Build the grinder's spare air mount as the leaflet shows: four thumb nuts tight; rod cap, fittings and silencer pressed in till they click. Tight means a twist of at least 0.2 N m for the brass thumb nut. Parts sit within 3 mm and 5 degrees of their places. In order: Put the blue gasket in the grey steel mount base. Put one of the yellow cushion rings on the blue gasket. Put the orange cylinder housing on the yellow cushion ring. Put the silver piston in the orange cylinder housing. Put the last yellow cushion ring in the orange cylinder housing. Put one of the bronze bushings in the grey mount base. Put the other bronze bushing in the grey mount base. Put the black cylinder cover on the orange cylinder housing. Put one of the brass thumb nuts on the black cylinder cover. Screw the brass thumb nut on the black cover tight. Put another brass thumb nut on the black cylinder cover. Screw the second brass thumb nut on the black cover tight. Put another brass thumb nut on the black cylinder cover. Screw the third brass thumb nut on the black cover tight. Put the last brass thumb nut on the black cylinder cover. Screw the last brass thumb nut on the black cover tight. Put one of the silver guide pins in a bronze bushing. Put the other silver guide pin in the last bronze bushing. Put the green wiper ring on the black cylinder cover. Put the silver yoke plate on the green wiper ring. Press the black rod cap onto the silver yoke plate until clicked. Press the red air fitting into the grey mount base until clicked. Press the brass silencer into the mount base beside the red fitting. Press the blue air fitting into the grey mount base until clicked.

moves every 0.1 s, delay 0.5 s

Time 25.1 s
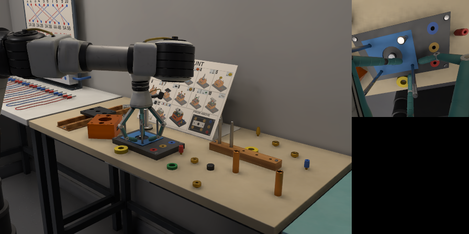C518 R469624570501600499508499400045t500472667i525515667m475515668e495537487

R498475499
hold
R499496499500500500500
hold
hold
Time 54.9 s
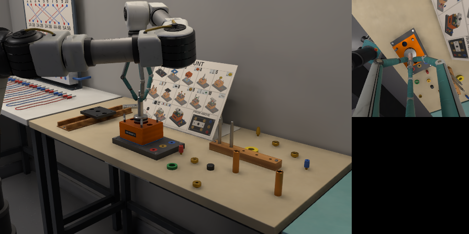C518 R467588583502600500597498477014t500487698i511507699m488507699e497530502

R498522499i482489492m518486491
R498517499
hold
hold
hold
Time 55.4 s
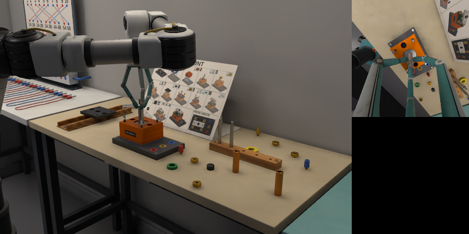C518 R467597583502600500597498477014t500487698i511507699m488507699e497532501

hold
R499500500t500507498i491494497m510493497
Rt500499500i500500501m500500501
Ri501500500m499500500
Rt500499500i501501500m499501500
Rt500498500i502501499m499501499
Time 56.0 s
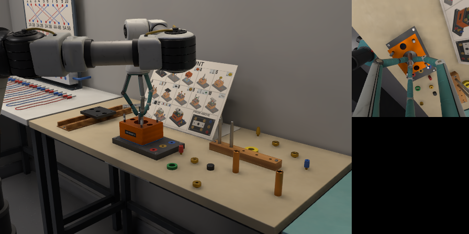C518 R467601583502600500597498477016t500486699i512507699m487507699e497533501

R498499499t500497500m498501500
Rt500493500i506503500m494504500
Rt500493501i506503501
Ri505503501
hold
R500486499t500499500
R501464499i501500500
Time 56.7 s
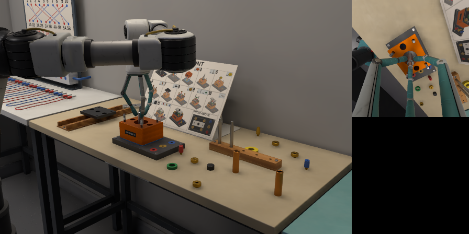C518 R467601583502600500597498477025t500481699i515509698m483509699e497533501

R510448497t500495500i505503500m496503500
R524444493t500489500i510505500m491505500
R541456489t500488500i511506500m490506500
R556475485i507504500m493504500
R565492482
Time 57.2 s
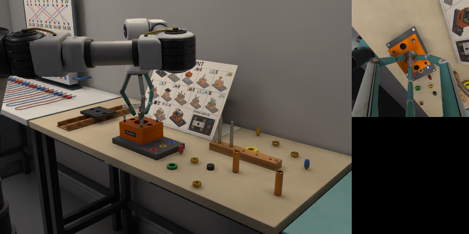C518 R467598583502600500597498477035t500476700i520512699m479512699e497533501

R570503481500500500500
R571508481
R572510481
R572510481
R571510481
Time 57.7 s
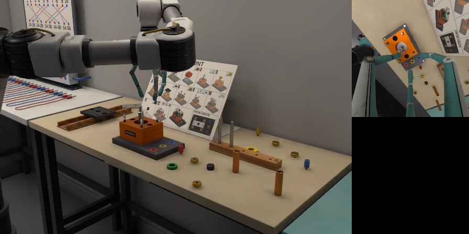C518 R483583580501600500597499477061t500463700i532518699m468518699e497532494

R571510481500500499500
R571510481
R571510481
R571511481
R571512481500500499500
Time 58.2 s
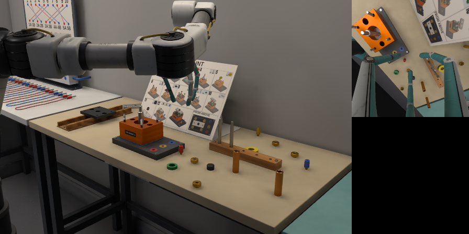C518 R512587572501600500597500477061t500463700i532518699m468518699e495534486

R570514481
R564522482
R556534484500500499500
R542549487
R526561492
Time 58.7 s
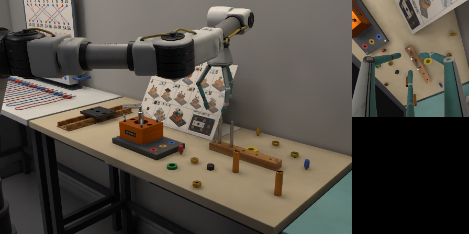C518 R541592565500600500597500477061t500463700i532518699m468518699e496534489

R513557496e502508513
R504541497e501502507
R500521498501500499500e501499506
R499507499e500500505
hold
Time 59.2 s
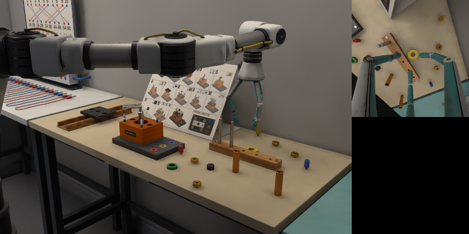C518 R562607560499600500597501477061t500463700i532518699m468519699e497536497

hold
hold
hold
hold
hold
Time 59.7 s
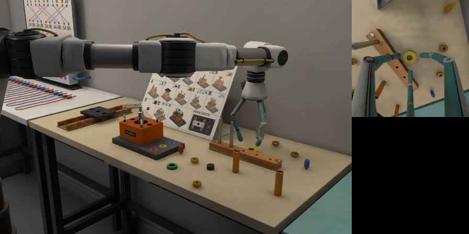C518 R564618559500600500597500477061t500463700i532518699m468519699e497536498

R497498499
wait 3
R497512499
R496525498
R496527498
R497518498t500503500i498499500m502499500
R497508499t500509500i493496500m507496500
Rt500512500i490494500m510494500
Rt500512500i490494500m510494500
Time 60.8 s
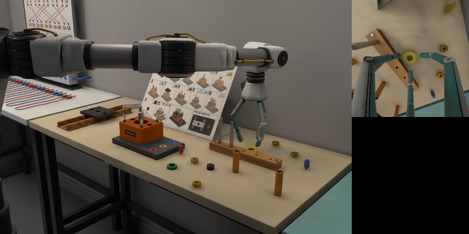C518 R563620559500600500597500477061t500463700i532518699m468519699e497537498

Rt500506500i496498500m504498500
Rt500504498i495497498m505497498
Rt500510496i486492495m513492495
Rt500516495i479487493m521488493
Rt500516495i478487492
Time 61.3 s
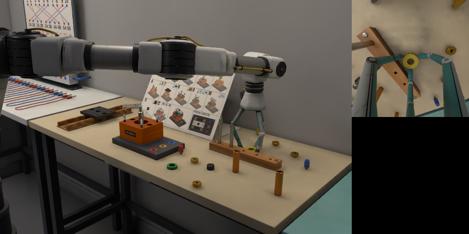C518 R563627559500600500597500477043t500473700i525514700m475514699e497538498

Ri479487493
hold
Rt500515496
R498494500
R498488500
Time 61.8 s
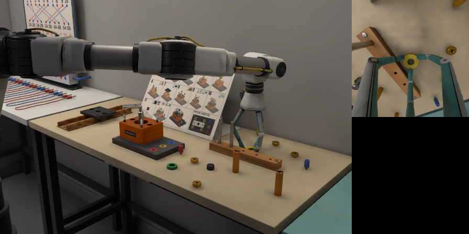C518 R563627559500600500597500477040t500475699i524514699m477513699e497538498

R498468500500502500500
R497449500500505500500
R493435502500507500500
R487431505500509500500
R475437513499509500500i478487492m521490493
R463447522499510500500
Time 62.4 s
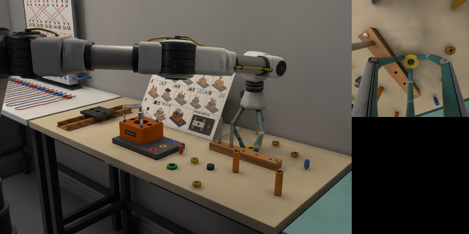C518 R563624559500600500597500477040t500476698i524514699m477513699e497537498

R451461530499509500500
R443473535500509500500
R439481537500508500500
R436485536500508501500
R434486534500508501500
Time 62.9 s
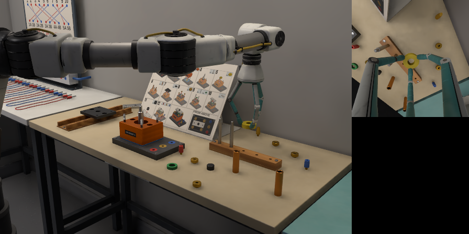C518 R557600563500600500594500466040t500476698i524514699m477514699e497533495

R432486530500509501500
R430486525500509501500
R429486520500508501500
R427486514500508501500
R427487508500508501500
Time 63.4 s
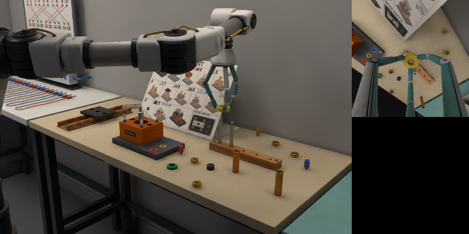C518 R534592577501600500589499455040t500476698i524514699m477514699e497532496

R426487502500508501500
R426487497500508501500
R426487494500508500500
R426489493500509501500
R428498493500509501500
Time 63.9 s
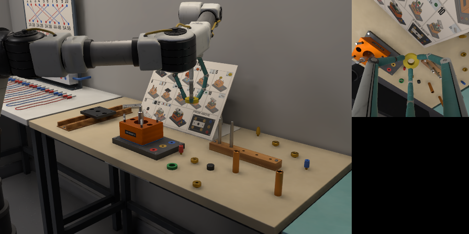C518 R507587586501600500584499445040t500476698i524514699m477514699e497532498

R435507493499509501500
R453512494499507501500
R473512496
R488510498500502501500t500514497
R496507498
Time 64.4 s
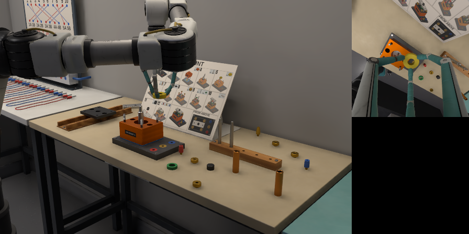C518 R478583584501600500577500436040t500476698i524514699m477514699e497532500

hold
R499502499
hold
hold
hold
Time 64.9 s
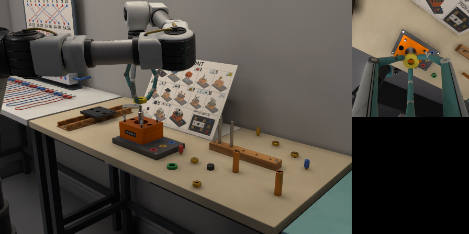C518 R466588583500600500573500431040t500475699i524514699m477514699e497532502

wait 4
R499499500
hold
hold
R499505499
R499511499500500499500
R499516499
R498517500i477488492m521491493
R498517500
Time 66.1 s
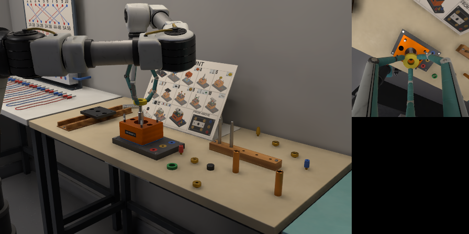C518 R466589583500600500573500431040t500475699i524514699m477514699e497533502

R498518499
R499525499
R499531499
R499529499
R498521499
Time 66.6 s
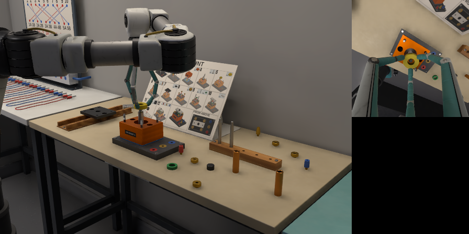C518 R467594583501600500573499431040t500476699i524514699m478514699e497534501

hold
hold
R499501500
hold
hold
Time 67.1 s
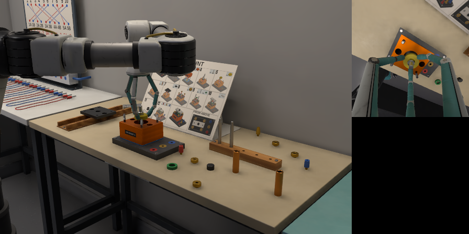C518 R466604583501600500573499431040t500476699i524514699m478514699e497536500

hold
Rt500510497i483491494m516493495
Rt500503500i494497499m506497499
Rt500499500i501500500m499500500
Rt500499500i501501500m499501500
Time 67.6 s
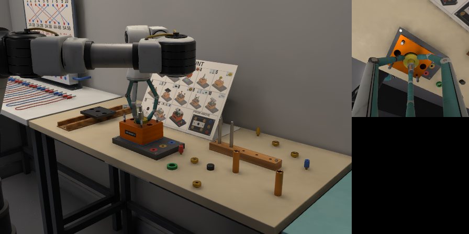C518 R467607583501600500573499431040t500476699i524514699m478514699e497536500

Rt500498500i501501500m499501500
Rt500498500i501501500m498501500
Rt500494500i504502500m495503500
Rt500494500m495502500
Rt500495500m497501500
hold
R498495499
R498475499
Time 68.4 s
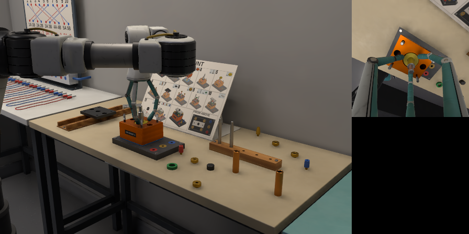C518 R467607583501600500573499431049t500471699i527516700m474516699e497536500

R500453498
R507441493
R517443485t500502500i498498500m502499500
R532462472t500508500i493496500m507496500
R545483462t500501500i498499500m501499500
R554498456t500507499i491495498m508495498
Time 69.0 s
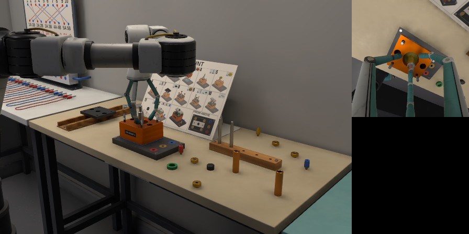C518 R466603583501600500573499431056t500466699i530517699m471517699e497535500

R558505453t500503500i497498500m502498500
R558507452i497498501m503498501e486505445
R558508452i500500501m499501501e485507449
R558508452t500507499i491495498m508495498
R558508452t500501500i499499500m502499500
